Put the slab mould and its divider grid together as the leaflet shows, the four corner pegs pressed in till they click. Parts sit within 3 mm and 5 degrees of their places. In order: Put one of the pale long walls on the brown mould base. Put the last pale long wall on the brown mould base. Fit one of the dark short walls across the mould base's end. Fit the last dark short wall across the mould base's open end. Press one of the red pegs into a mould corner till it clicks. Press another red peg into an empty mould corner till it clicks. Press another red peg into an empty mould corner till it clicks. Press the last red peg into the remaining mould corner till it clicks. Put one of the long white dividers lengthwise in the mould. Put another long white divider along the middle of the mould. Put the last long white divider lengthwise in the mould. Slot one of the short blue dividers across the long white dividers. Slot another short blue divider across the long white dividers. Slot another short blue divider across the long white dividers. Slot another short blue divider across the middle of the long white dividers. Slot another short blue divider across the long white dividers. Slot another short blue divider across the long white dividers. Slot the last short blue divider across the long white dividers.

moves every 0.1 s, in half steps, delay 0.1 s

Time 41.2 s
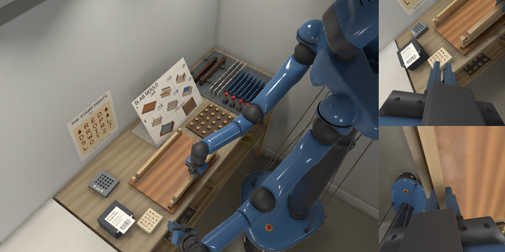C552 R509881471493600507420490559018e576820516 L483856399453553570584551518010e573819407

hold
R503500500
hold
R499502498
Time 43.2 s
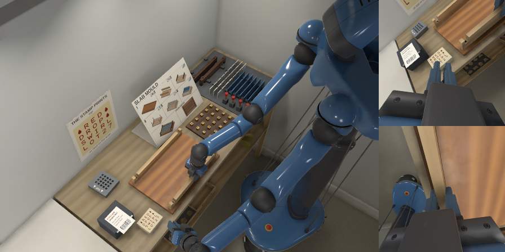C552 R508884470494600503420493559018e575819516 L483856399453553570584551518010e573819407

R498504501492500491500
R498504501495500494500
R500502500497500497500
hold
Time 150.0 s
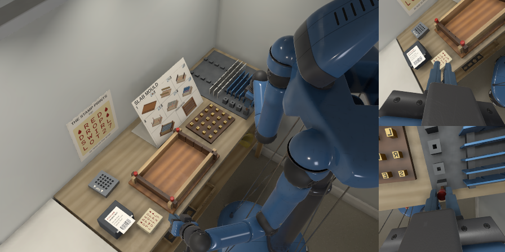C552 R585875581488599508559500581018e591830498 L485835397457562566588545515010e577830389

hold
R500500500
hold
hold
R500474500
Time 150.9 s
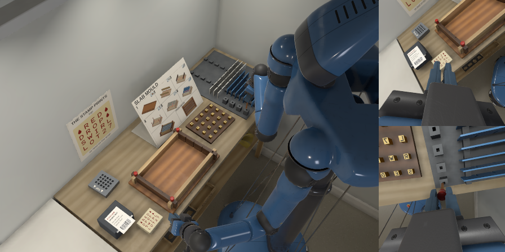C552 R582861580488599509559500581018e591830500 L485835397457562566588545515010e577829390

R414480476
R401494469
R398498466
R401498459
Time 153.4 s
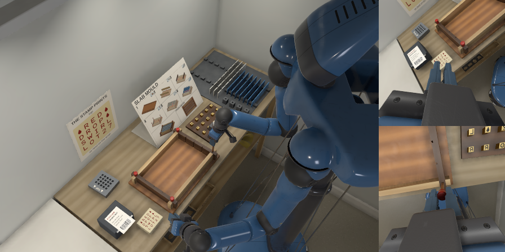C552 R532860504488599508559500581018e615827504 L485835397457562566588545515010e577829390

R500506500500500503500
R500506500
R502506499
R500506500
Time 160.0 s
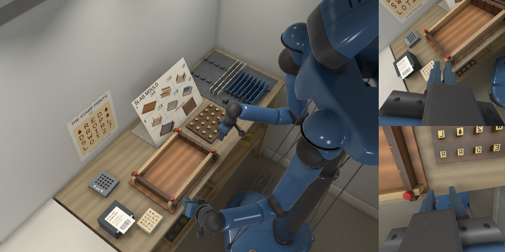C552 R545870522487599508559501581030e631826521 L498835415457562566588545515010e590829407

hold
hold
R502500524500508500500 L499500498
R503500554499518498500 L499498498
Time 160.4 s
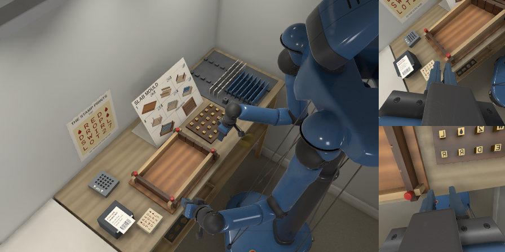C552 R545870523487599509561501579030e631826520 L497836414457562566588545515010e589829406

R503502580497526497500 L497498497
R502502598499532498500 L492500493500500503500
R500502605499534498500 L488502489
R500502605499534496500 L487502484500502503500
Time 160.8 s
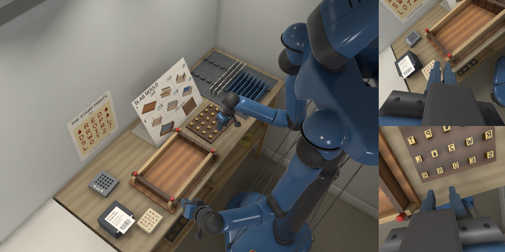C552 R546871543491599509577502563030e625827512 L496835413456561566588546515010e588829406

R501500607500534497500 L485500484500502503500
R501500607499536498500 L485500484500502503500
R501502607497536497500 L485500481501500504500
R501502607500534497500 L484498480499500506500
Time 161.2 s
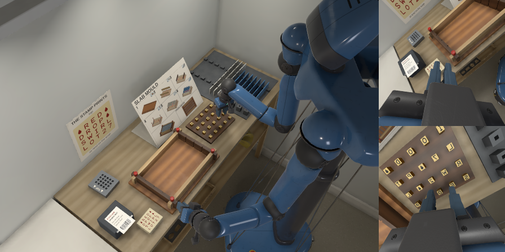C552 R546871567495600508592501540030e610830514 L492836409456560567587548514010e585828403

R503500606500536497500 L485498481
R505500606499536498500 L485500481500502503500
R507500605497536500500 L485500481501502504500
R508500603497536500500 L486500483
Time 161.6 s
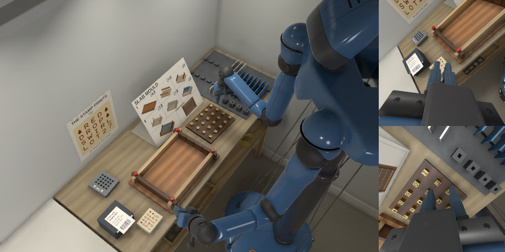C552 R547872590498600507599501514030e598830525 L488836405455558567585551513010e581828401

R513500602499536498500 L487498484498500504500
R514500601499538498500 L490498485
R515500598497538500500 L492498486500500503500
R515500598497536500500 L492498486
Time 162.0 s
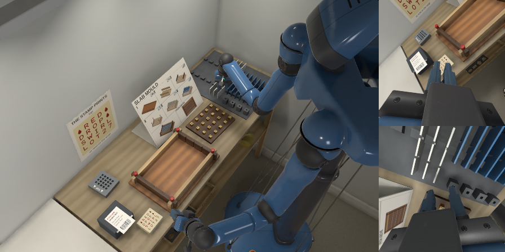C552 R550872610500600505599500489030e592828537 L486835402454558567584552513010e579827400

R516502597497536500500 L493498488500500503500
R516500597497536500500 L492500491
R516500597498536501500 L494500492
R515500596498536501500 L497498493
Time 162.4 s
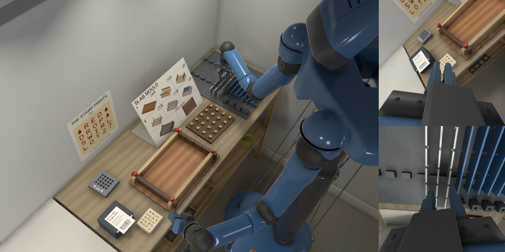C552 R555873634501600501591500459030e586819560 L484835399453557567583554513010e577826398

R513504587498532501500 L498498494500502503500
R511510571500526500500 L497500497
R507516543500516500500 L497500497
R502516519501506502500 L499500496
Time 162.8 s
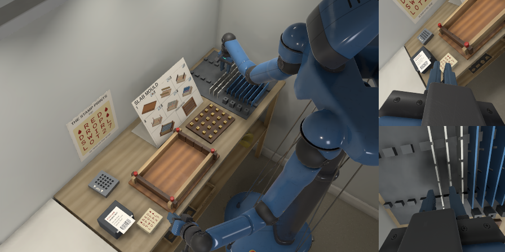C552 R558875649501600499581499442030e584809574 L483835398453557567583555512010e577826397

R501510504501502502500
hold
hold
hold
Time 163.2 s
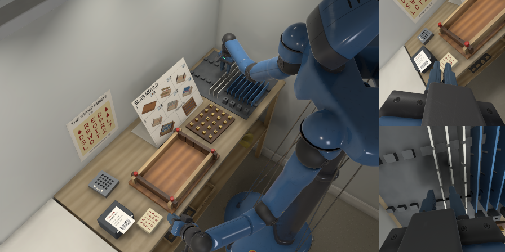C552 R558876650500600500581500441030e584809575 L483835398453557567583555512010e577826397

hold
hold
R500500503
R500500503
hold
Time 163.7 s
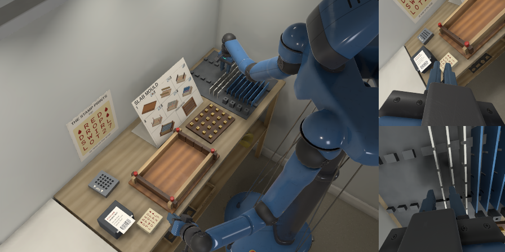C552 R558877650500600500581500441030e584808575 L483835398453557567583555512010e577826397

hold
R500500500500500500486
hold
hold
R500498500
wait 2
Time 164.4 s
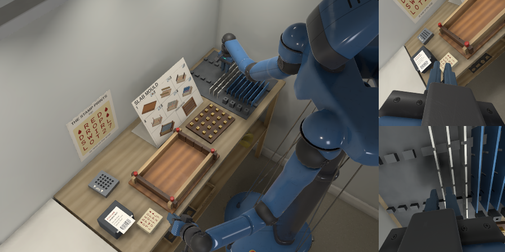C552 R558877650500600500581500441016e584808575 L483835398453557567583555512010e577826397

R500502500
R500516500
R501532502
R501542502
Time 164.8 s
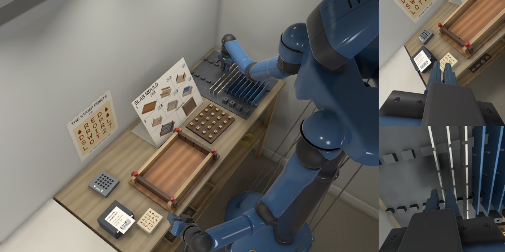C552 R558880650500600500581500441016e583807576 L483835398453557567583555512010e577826397

R503544500
R502534499
R500520500
R500508500
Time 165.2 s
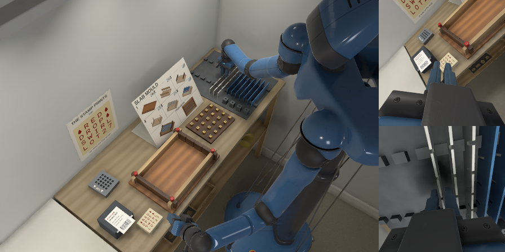C552 R558888650500600500581500441016e583806578 L483835398453557567583555512010e577826397

hold
hold
hold
R500500500500500500484
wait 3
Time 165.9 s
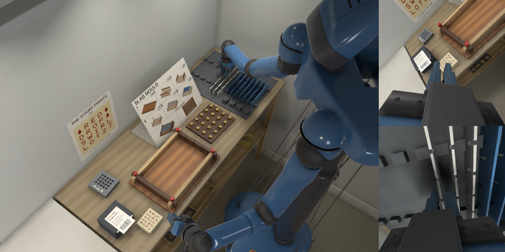C552 R558888650500600500581500441016e583805578 L483835398453557567583555512010e577826397

hold
hold
R500496500
R500478500
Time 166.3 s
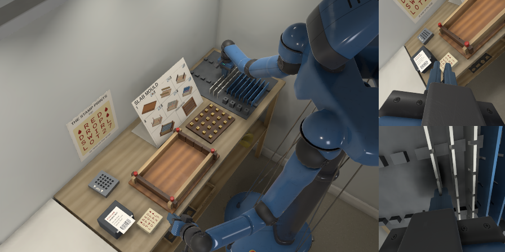C552 R558888650500600500581500441003e583805578 L483835398453557567583555512010e577826397

R500454500
R499426498
R497408490500500500500
R484414467
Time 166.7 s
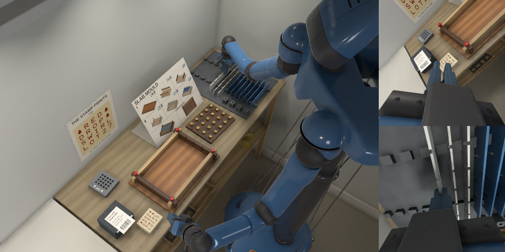C552 R558879650500600500581500441003e584808575 L483835398453557567583555512010e577826397

R470436440500500500500
R458466418501500502500
R452490405
R450500402
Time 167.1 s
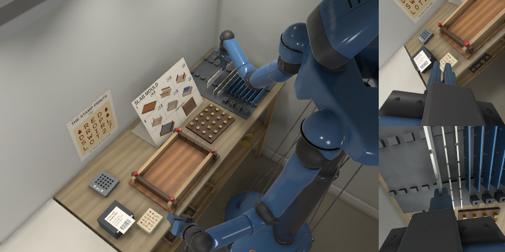C552 R550864636499600502581502441003e583818561 L483835398453557567583555512010e577826397

R450500402501500502500
R451502404
R451502404
R451500404500500503500
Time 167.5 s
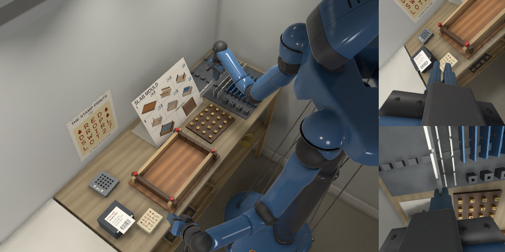C552 R539864615498600503581503441003e584824547 L483835398453557567583555512010e577826397

R451500404
R451500404
R451500404501500502500
R451502404
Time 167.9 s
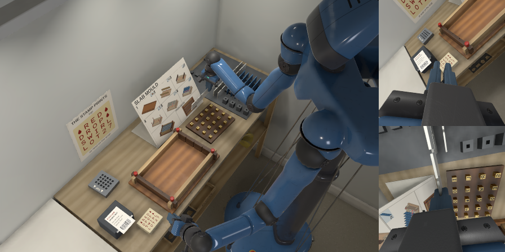C552 R528864593497600504580504441003e585827536 L483835398453557567583555512010e577826397

R451502404500500503500
R449500405500498503500
R451500406501498502500
R451498404501500502500
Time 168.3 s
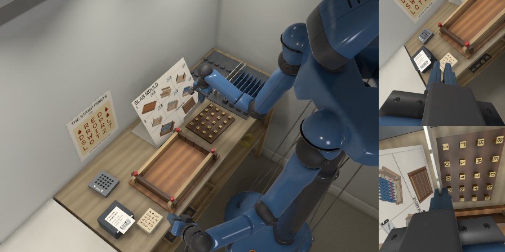C552 R516864572496600505581506441003e585828529 L483835398453557567583555512010e577826397

R451500404500500503500
R451500404500500503500
R449500405
R449500405500500503500
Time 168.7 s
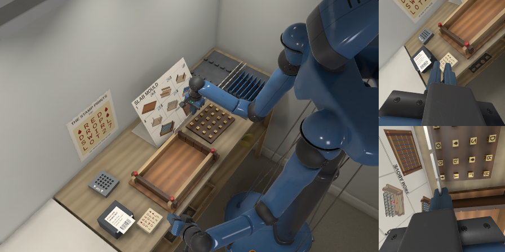C552 R505864551495600506580508441003e581827525 L483835398453557567583555512010e577826397

R449500405
R449498405501500502500
R451498404501500502500
R451500404
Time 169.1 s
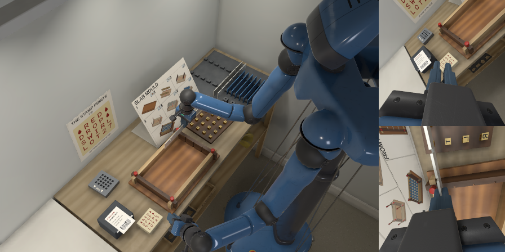C552 R494864530494600508580509441003e573825520 L483835398453557567583555512010e577826397

R449500405500500503500
R449498405501500504500
R452498405
R457506414501498502500
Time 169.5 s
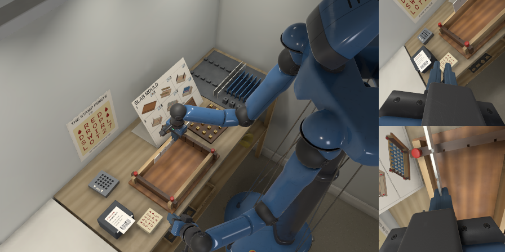C552 R482864508492599509580511441003e563821513 L483835398453557567583555512010e577826397

R462514428
R475522453500500503500
R489526480
R497518497 L501498502
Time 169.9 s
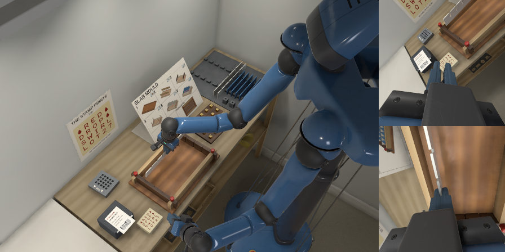C552 R475868495491599510580513442003e558817508 L483835398453557567583555512010e577826397

R501506502
R501502502
hold
hold
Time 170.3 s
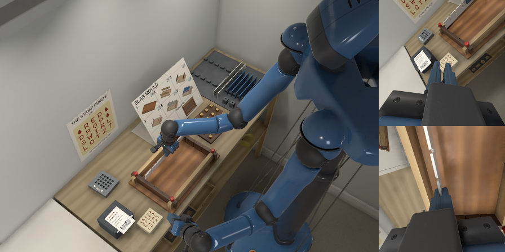C552 R475870495491599509580513442003e558817508 L483835398453557567583555512010e577826397

hold
R501504502
R503508500
R503508500
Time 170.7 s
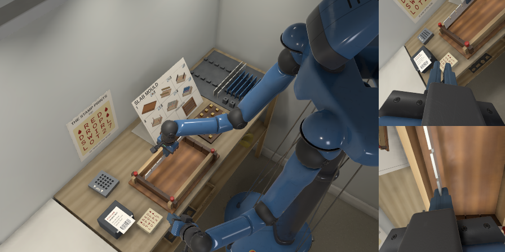C552 R475871495491599509580513442003e558817508 L483835398453557567583555512010e577826397

R502506499
R502504499
R502502499500498500500
R502500499
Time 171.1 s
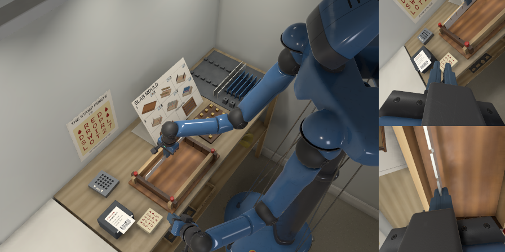C552 R475872494491599509580513442003e558817508 L483835398453557567583555512010e577826397

R502500499500498500500
R500502497
R499502496
R499502498498500501500
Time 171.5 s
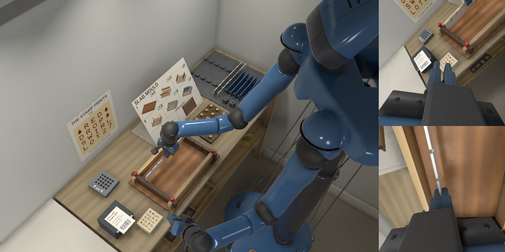C552 R475873494491599509581513442003e558817508 L483835398453557567583555512010e577826397

R500502500
R502502499
R502500499499502498500
R502500499
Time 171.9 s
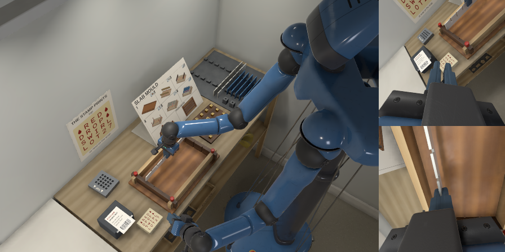C552 R475874494490599508580513442003e558818508 L483835398453557567583555512010e577826397

R502500499496502498500
R501502502493500495500
R500502503490500490500
R498504504491500489500
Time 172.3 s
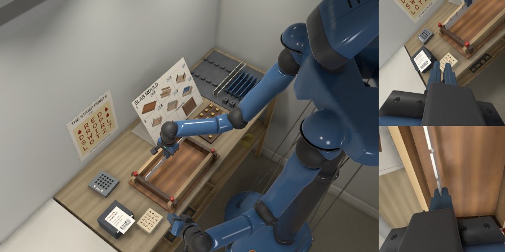C552 R475874494494600505580508441003e556817509 L483835398453557567583555512010e577826397

R497504503492500491500
R498500501495500494500
R500498500
hold
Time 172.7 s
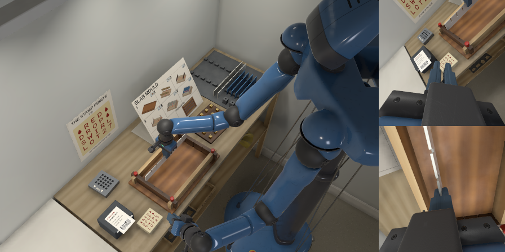C552 R475875495500600500580500441003e553815510 L483835398453557567583555512010e577826397

hold
hold
R500512500
R500526500
R500532500
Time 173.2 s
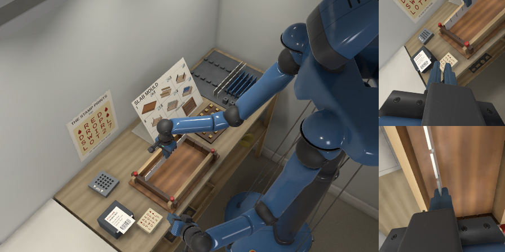C552 R475877494500600500581500441003e553815510 L483835398453557567583555512010e577826397

R500530500
R502526499
R502522499
R502516499
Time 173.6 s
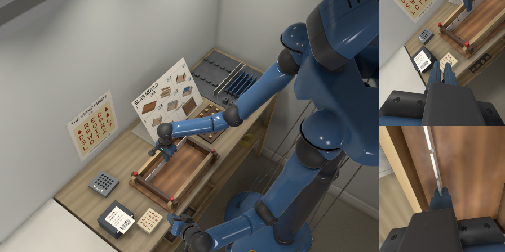C552 R475883494500600500581500441003e553814509 L483835398453557567583555512010e577826397

R500508500
hold
hold
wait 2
R502500499500500500513
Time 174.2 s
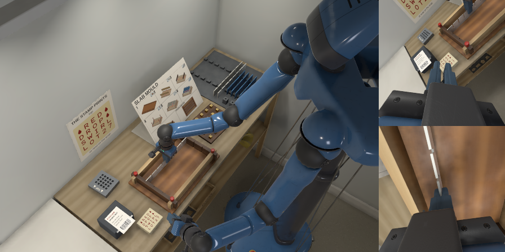C552 R475885494500600500580500441003e553814509 L483835398453557567583555512010e577826397

hold
hold
hold
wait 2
R501486502
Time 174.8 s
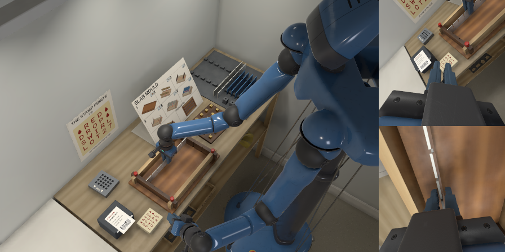C552 R475885494500600500581500441016e553814509 L483835398453557567583555512010e577826397

R500464503
R505446509
R512438521
R525450544
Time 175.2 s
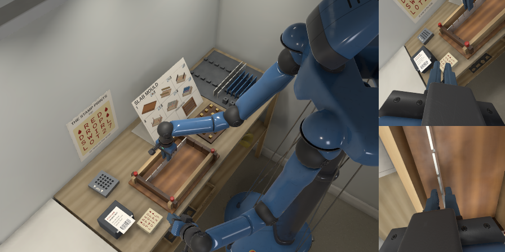C552 R476876496500600500581500441016e555816511 L483835398453557567583555512010e577826397

R541476570
R550494588
R552500594
R552502594
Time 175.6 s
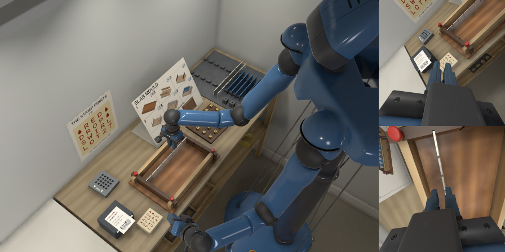C552 R483871509499600500581500441016e563821516 L483835398453557568583555512010e577826397

R551502592
R551500590
R551500590
R553500591
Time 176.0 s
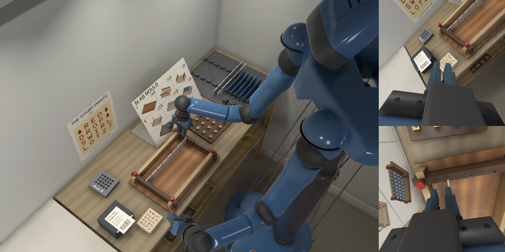C552 R497871532500600500581500441016e576826523 L483835398453557568583555512010e577826397

R551500592
R551500592
R553500591
R553500591
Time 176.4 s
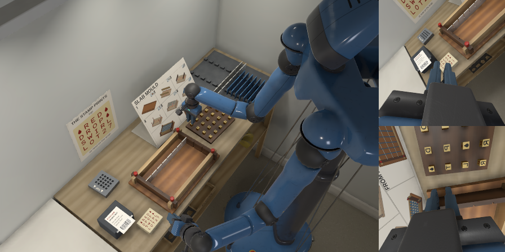C552 R509871552500600499581500441016e584828527 L483835398453557567583555512010e577826397

R550500591
R550500591
R551500592
R551500592
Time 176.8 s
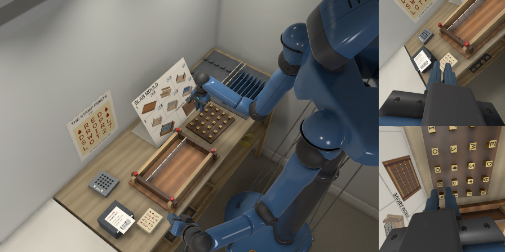C552 R520871572500600499581500441016e587828531 L483835398453557567583555512010e577826397

R551500592
R551500592
R550500591
R550498591
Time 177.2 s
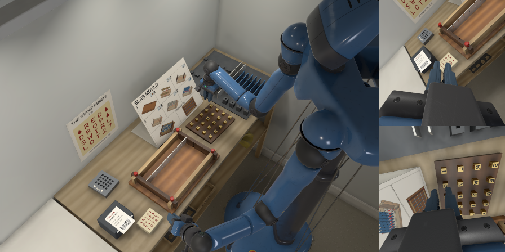C552 R531871590500600499581500441016e587827535 L483835398453557567583555512010e577826397

R551498590
R551500592
R551500592
R551498592
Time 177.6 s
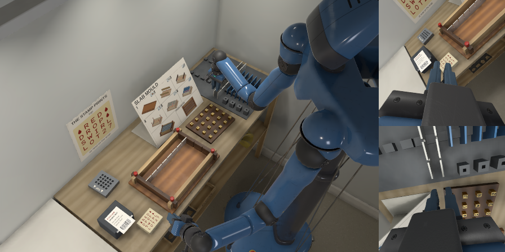C552 R542871610500600500581500441016e586825544 L483835398453557567583555512010e577826397

R550498591
R550500591
R551500590
R546504583
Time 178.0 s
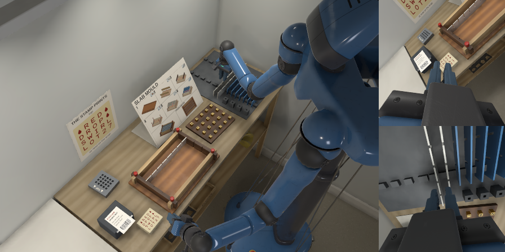C552 R556872633500600499581500441016e587818561 L483835398453557567583555512010e577826397

R539512571
R527520550
R514522524
R502518506
